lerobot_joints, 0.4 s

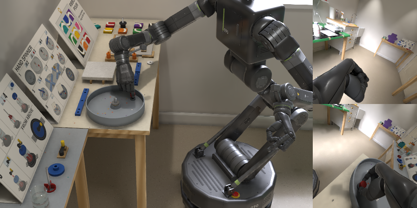R joints 56 19 -44 72 76 -79 -36, 532 -55 55, -15 6 -99, 31 95 2, 8, tips 15 31 124, 16 61 126, 7 45 62, -10 43 56, -22 42 51. L joints -32 33 52 133 10 -72 111, 290 608 164, 80 19 -57, 23 -97 0, 0, tips 21 -44 81, 17 -48 124, 6 -44 74, -10 -41 66, -22 -39 60. Torso joints 281. Base. Camera 1117 1516 1162, -33 -75 -57, -91 41 0
{"right_j1.pos": 56.1, "right_j2.pos": 19.4, "right_j3.pos": -43.9, "right_j4.pos": 71.9, "right_j5.pos": 76.1, "right_j6.pos": -78.9, "right_j7.pos": -36.0, "right_grip.pos": 8, "right_thumb_x.pos": 14.9, "right_thumb_y.pos": 30.5, "right_thumb_z.pos": 124.2, "right_index_x.pos": 15.7, "right_index_y.pos": 60.9, "right_index_z.pos": 125.8, "right_middle_x.pos": 6.6, "right_middle_y.pos": 45.5, "right_middle_z.pos": 62.4, "right_ring_x.pos": -10.1, "right_ring_y.pos": 42.9, "right_ring_z.pos": 56.0, "right_little_x.pos": -22.0, "right_little_y.pos": 42.1, "right_little_z.pos": 50.8, "left_j1.pos": -31.8, "left_j2.pos": 32.5, "left_j3.pos": 51.8, "left_j4.pos": 132.8, "left_j5.pos": 10.4, "left_j6.pos": -71.9, "left_j7.pos": 111.2, "left_grip.pos": 0, "left_thumb_x.pos": 21.0, "left_thumb_y.pos": -44.5, "left_thumb_z.pos": 80.6, "left_index_x.pos": 17.2, "left_index_y.pos": -47.7, "left_index_z.pos": 124.5, "left_middle_x.pos": 6.1, "left_middle_y.pos": -43.6, "left_middle_z.pos": 74.3, "left_ring_x.pos": -9.6, "left_ring_y.pos": -40.6, "left_ring_z.pos": 66.3, "left_little_x.pos": -22.2, "left_little_y.pos": -38.8, "left_little_z.pos": 59.8, "t1.pos": 281.1, "forward.pos": 0.0, "left.pos": 0.0, "turn_left.pos": 0.0}

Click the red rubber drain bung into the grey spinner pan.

{"right_j1.pos": 55.7, "right_j2.pos": 19.4, "right_j3.pos": -44.0, "right_j4.pos": 71.8, "right_j5.pos": 76.0, "right_j6.pos": -78.7, "right_j7.pos": -36.3, "right_grip.pos": 0, "right_thumb_x.pos": 18.9, "right_thumb_y.pos": 62.5, "right_thumb_z.pos": 111.2, "right_index_x.pos": 21.5, "right_index_y.pos": 29.3, "right_index_z.pos": 110.3, "right_middle_x.pos": 6.6, "right_middle_y.pos": 44.5, "right_middle_z.pos": 63.5, "right_ring_x.pos": -10.2, "right_ring_y.pos": 43.1, "right_ring_z.pos": 55.8, "right_little_x.pos": -21.7, "right_little_y.pos": 42.1, "right_little_z.pos": 50.7, "left_j1.pos": -31.7, "left_j2.pos": 32.5, "left_j3.pos": 51.8, "left_j4.pos": 132.8, "left_j5.pos": 10.4, "left_j6.pos": -71.9, "left_j7.pos": 111.2, "left_grip.pos": 0, "left_thumb_x.pos": 20.6, "left_thumb_y.pos": -44.4, "left_thumb_z.pos": 80.5, "left_index_x.pos": 16.6, "left_index_y.pos": -47.6, "left_index_z.pos": 124.4, "left_middle_x.pos": 6.0, "left_middle_y.pos": -43.9, "left_middle_z.pos": 74.4, "left_ring_x.pos": -9.7, "left_ring_y.pos": -40.0, "left_ring_z.pos": 66.7, "left_little_x.pos": -22.3, "left_little_y.pos": -38.6, "left_little_z.pos": 59.5, "t1.pos": 281.1, "forward.pos": 0.0, "left.pos": 0.0, "turn_left.pos": 0.0}
